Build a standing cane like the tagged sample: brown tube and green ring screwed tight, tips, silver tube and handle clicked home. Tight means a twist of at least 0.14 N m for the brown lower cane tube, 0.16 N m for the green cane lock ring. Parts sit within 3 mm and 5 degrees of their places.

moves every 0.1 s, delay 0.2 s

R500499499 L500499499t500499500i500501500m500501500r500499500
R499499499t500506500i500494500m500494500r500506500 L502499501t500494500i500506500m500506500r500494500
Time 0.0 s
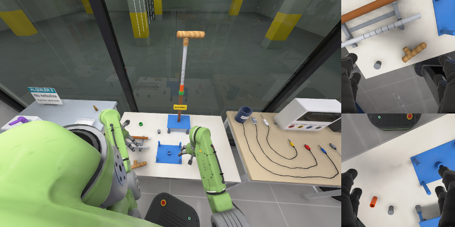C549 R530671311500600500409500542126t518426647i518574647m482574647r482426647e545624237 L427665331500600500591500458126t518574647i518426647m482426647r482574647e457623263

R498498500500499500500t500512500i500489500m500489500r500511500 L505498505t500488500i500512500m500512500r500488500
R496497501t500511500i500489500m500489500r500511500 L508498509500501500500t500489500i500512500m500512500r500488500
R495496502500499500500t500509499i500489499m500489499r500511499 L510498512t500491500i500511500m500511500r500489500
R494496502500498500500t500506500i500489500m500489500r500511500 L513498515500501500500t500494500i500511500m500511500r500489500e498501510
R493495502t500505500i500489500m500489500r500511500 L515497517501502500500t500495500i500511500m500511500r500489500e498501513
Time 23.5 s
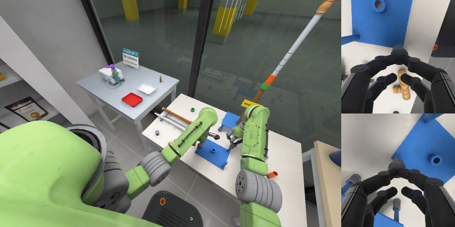C549 R595660332500600500400500493000t518493647i518507647m482512646r482492647e566609262 L540660329501600500456501410000t519509646i518494646m482492647r482511646e483618280

R499516500m500496500 L498517500r500495500
R500519500m500495500 L497520500t500499500i500500501r500497499
R500516501t500504498i500495498m500497498r500504498 L497521500t500497499i500506498m500507497r500495498
R500514500t500507497i500490496m500492496r500509496 Lt500493497i500511495m500512494r500490495
Rt500510496i500485494m500488494r500514493 Lt500491496i500514494m500515492r500486493
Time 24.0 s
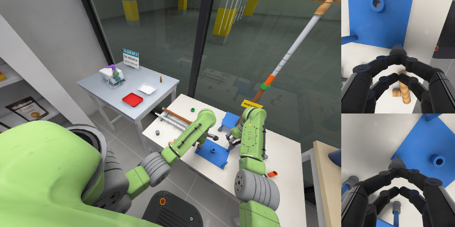C549 R596664334501600500400501493000t518494647i518507647m482508647r482494647e567610264 L540664330502600501456502410000t519507646i518494646m482494647r482508647e483620281

Rt500511495i500485493m500487494r500514493 L498514501
Rr500514493 Lr500487494
R499505499t500505497i500491496m500493496r500507496 L499505501t500497498i500507497m500508496r500493496
R499493499t500489501i500509500m500509500r500490500 L499494501t500511501i500490501m500490500r500509500
R505481497500497501500t500475501i500525501m500523501r500474501 L494482503500498502500t500525502i500475502m500474501r500523501
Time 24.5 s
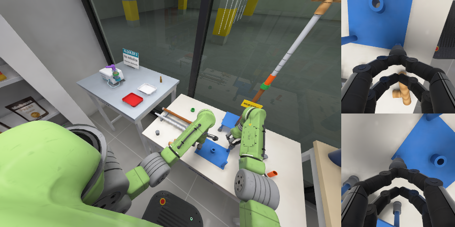C549 R596663333500600500400500493000t519494646i518505646m482508646r482496646e567610263 L540664329501600500456500410000t519507645i518495645m482496646r482507646e483620281

R514470494501494500500t500473501i500528501m500526501r500471501 L487472505501496501500t500526501i500472501m500471501r500526501
R528477488501487500500t500481500 L471480509501491500500
R543493486500480500500 L457497515500487500500
R553508486500476500500 L448510521500484501500
R556515487500476500500m500501500e527493502 L448514525500483501500i500498500
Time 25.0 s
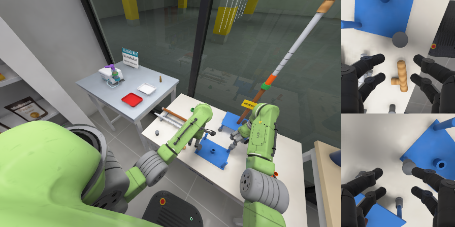C549 R609656329500600500404500472051t519466647i518533647m482534647r482467647e571604262 L526657334501600500469500405051t519534646i518467646m482467647r482533647e478616280

R555519486500476500500e527492502 L448515525500483501500
R553520486500477499500e528495503 L448513523500484500500e491505500
R550522486501478499500 L446512522500484500500
R547523487501479499500 L446512522501483501500
R538520490501483499500 L447513522501483501500
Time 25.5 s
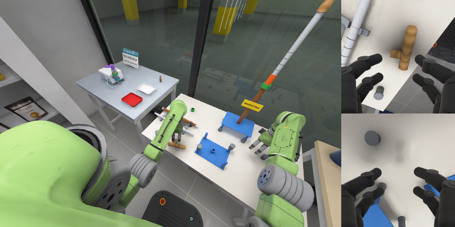C549 R634665322499600500421499438052t519466647i518534647m482534647r482466647e585601263 L502663345501600499495499400052t519534646i518466646m482466647r482534647e468618278

R527514493500488499500 L448513523501483501500
R514508496500493498500 L449513522500484501500
L451512521500485500500
L460509517501488500500
Re501506501 L471506512501492501500e494509509
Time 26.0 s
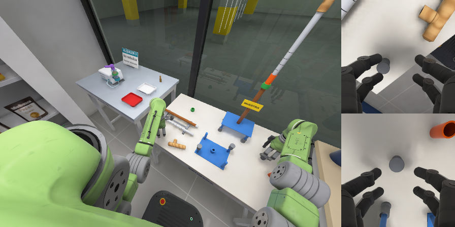C549 R646672319500600499435499424052t519466647i518534647m482534647r482466647e593600264 L475670357501600499525499403052t519534646i518466646m482466647r482534647e462621282

L485503506501495501500e498508506
L494501502e499504503
Le500501501
hold
Rt500502500i500498500m500499500r500502500 Lt500499500i500501500m500502500r500499500
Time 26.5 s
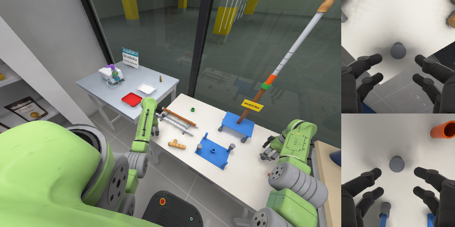C549 R646671319500600500434500424052t519466647i518534647m482534647r482466647e593601264 L468671360500600500533500406052t519534646i518466646m482466647r482534647e460623284

R500505499 L500506499t500495500i500505500m500505500r500495500
R501514499t500505499i500493499m500493499r500507499 L501514499
R501521500t500504500i500496500m500497500r500504500 L501521499t500498500i500502500m500503499r500497499
R501523500t500503499i500496499m500496499r500504499 L500523500t500495499i500508499m500509498r500491498
R500521499t500501500i500501500m500499500r500499500 L499522500t500499500i500501500m500502500r500499500
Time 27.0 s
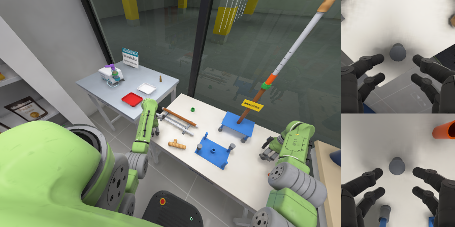C549 R647678319500600499434500424043t519471647i518529647m482530646r482471647e594602264 L468678360500600500533500406044t519530646i518470646m482471647r482530646e461625284

R499517499i500501500r500499500 L499517499m500499500
R499510499i500501500r500499500 L500510499
R499503499
R499499499
L499500499
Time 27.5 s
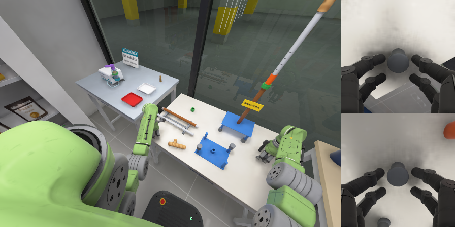C549 R647684319500600500434500424043t519471646i518529646m482529646r482471646e594605265 L468684360500600500533500406041t519529646i518471646m482471646r482529647e460628283

Rt500501500i500499500r500501500 L499500499t500499500i500501500r500499500
Rt500506500i500494500m500494500r500506500 Lt500494500i500506500m500506500r500493500
Rt500512500i500488500m500489500r500512500 Lt500488500i500511500m500511500r500488500
Rm500489500 Lm500511500
Rt500507498i500490497m500490497r500510497 Lt500493498i500510497m500510497r500490497
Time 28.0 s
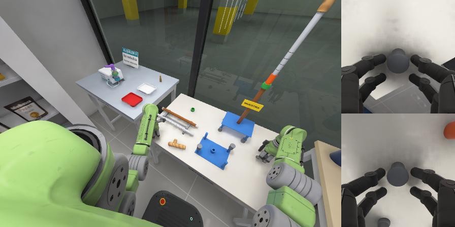C549 R647684319500600500434500424028t519479647i518522647m482523646r482478647e594605265 L468684360500600500533500406027t519521647i518478646m482477646r482521647e460628283

Rt500519491i500472487m500472487r500528487 Lt500481492i500529487m500528488r500472487
Rt500532482i500456472m500458473r500542473 Lt500469483i500543473m500540475r500459473
R499491499t500536477i500452465m500458469r500542468 L500491499t500467480i500545470m500538474r500462473
R499479499t500535479i500453468m500467477r500533476 L500480499t500468482i500542474m500529481r500471481
R496467500501499500500t500531482i500457472m500471481r500530480 L500470503t500473486i500537479m500524486r500476486
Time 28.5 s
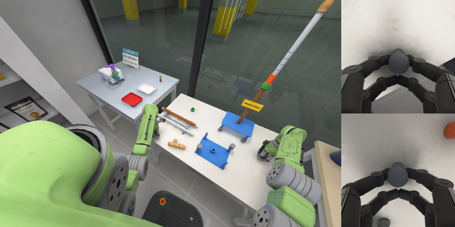C549 R647683319500600500434500425015t519485645i518516645m482505640r482495640e594605265 L468683360500600500533500406016t519516645i518484645m482494640r482504640e460627283

R490461500500498500500t500527486i500462477m500475485r500526484 L500464507t500477489i500533483m500521489r500479489
R478459502500496500500t500523489i500466481m500478487r500523487 L501463517t500479491i500530485m500519490r500481490
R466459504499494501500t500520491i500470484m500481490r500519489 L501467526t500483493i500527488m500515493r500485493
R460462504499493501500t500518492i500473487m500484492r500516492 L501474527t500485494i500523490m500512495r500489494
R460464504499493501500t500515493i500477490m500488494r500512494 L501482521t500489495i500517493m500507497r500494497
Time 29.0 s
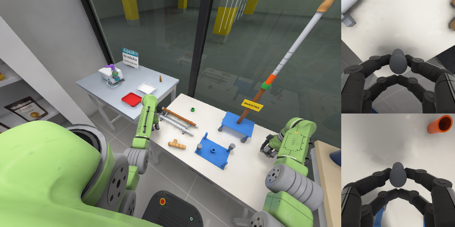C549 R639664320501600500438501421013t519485645i518515645m482505641r482495641e587601262 L469666367500600500533500406014t519515645i518485645m482494642r482504642e461619291

R467472503500494501500t500513495i500481493m500492497r500508497 L501490511t500492497i500512496m500502499r500499499
R476479502500496501500t499510496i500485494m500495498r500505498 Lt500495498i500508498m500498501r500503501
R486489500t499508497i500487495m500498499r500503499 Lt500496499i500505499m500495502r500504502
R495496499499499500500t500507498i500490496m500501500r500499500 Lt500497499i500505499m500495502r500505502
Rt500505498i500493497m500503501r500497501 Li500504498m500495502r500505502
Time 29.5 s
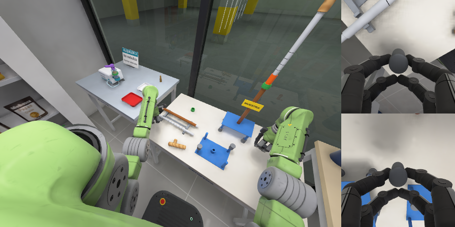C549 R625651322500600501445501416017t518484646i518516646m482506642r482494642e579598260 L469661373500600500533500406018t519517646i518483646m482491643r482507643e462615297

R500500500t500505498i500494498m500504501r500496501 Lt500497499i500504498m500496501r500504501
Rt500504498r500497501 Lt500496499
Rt500506498i500491497m500501500r500499500 Lt500494498i500509497m500503499r500497499
Rt500511496i500485495m500494498r500506498 Lt500490497i500515495m500509497r500491497 B499500498
Rt500516494i500478491m500486494r500514494 Lt500487495i500518493m500512495r500488495 B496501491
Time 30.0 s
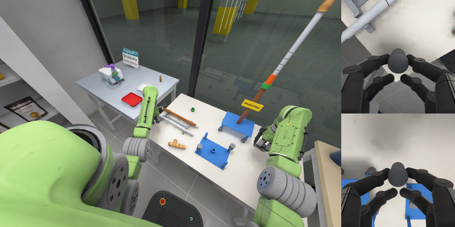C549 R624651322500600500446500416019t518483646i518517646m482510643r482491643e579598260 L469662372500600500533500406020t519518646i518482646m482487644r482511644e462615297

Rt500516493i500477490r500513494 Lt500489496i500516494m500508497r500492497 B490503477
Rt500515494i500478491m500490496r500510496 Lt500491497i500513496m500502500r500498500 B484505462
Rt500512496i500484494m500495499r500504498 Lt500493498i500510497m500498501r500502501 B478506448
Rt500508497i500488496m500500501r500501500 Lt500495499i500507499m500496502r500504502 B474508437
Rt500506498i500492497m500503501r500497501 Lt500496499i500506499m500495502r500505502 B470509429
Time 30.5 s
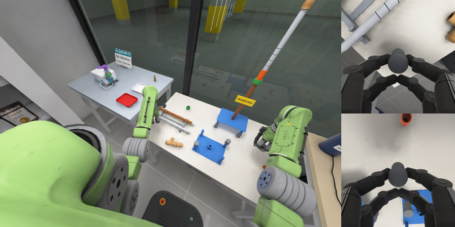C549 R624651321500600500446500416017t518484646i518517646m482506643r482494642e579597262 L469662372500600500533500406019t519517647i518482646m482492643r482506643e461615296

Rt500504499i500494499m500505502r500495502 Lt500497499i500505499m500495502r500505502 B468511424
Rt500503499i500495499m500505502r500495502 Lm500496501r500504501 B468511423
Ri500496499m500505502r500495502 Lt500497499i500505499m500497501r500503501 B469511423
Rt500503500i500496499m500504502r500496502 Lt500497499i500504499m500497501r500503501 B471509428
Rt500502499i500497499m500504501r500496501 B473508435
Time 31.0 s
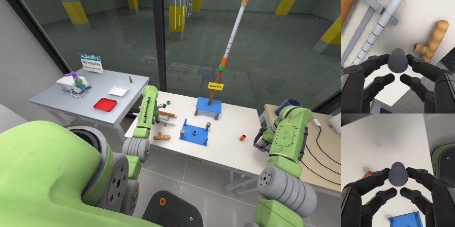C549 R624651322500600500446500416020t518483647i518518647m482512645r482489645e579598260 L469661373500600500533500406020t519518647i518481647m482486645r482512645e462615297

Lt500498499 B477507446
Lm500499500r500501500 B482506458
Lr500501500 B489503472
Rt500506498i499491497m500495498r500505498 Li500503498m500499500 B495501487
Rt500510497i499485495m500490496r500510496
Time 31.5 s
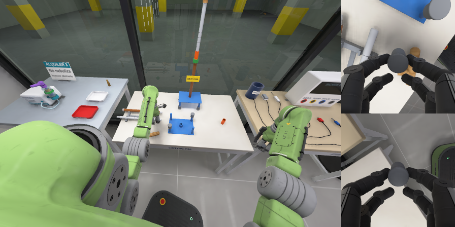C549 R625651323500600500446500416021t518482646i518519647m482515646r482485646e580598262 L470661373500600500533500406021t519518647i518481647m482484646r482514646e462615298

Rt500514495i499480492m500485494r500515494 Li500504499m500501500r500499500
Ri499482493m500489496r500511496 Lt500494499i500508498m500504499r500496499
Rt500509497i499486495m500498500r500502500 Lt500491497i500513496m500509497r500491497
Rt500507498i499489496m500502501r500498501 Lt500492497i500512496m500507497r500493497
Rt500505498i499492497m500504501r500496501 Lt500494498i500509497m500502499r500498499
